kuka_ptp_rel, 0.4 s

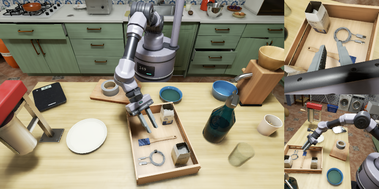R joints -11 58 69 -110 -51 -80, 670 273 121, 25 63 -73, 91 -41 -5, 28. Torso joints 157. Camera 1047 408 718, -64 -31 -70, -44 90 0

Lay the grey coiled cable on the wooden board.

PTP_REL {A1 -3.34, A2 13.53, A3 -21.56, A4 -6.19, A5 -4.22, A6 9.15}
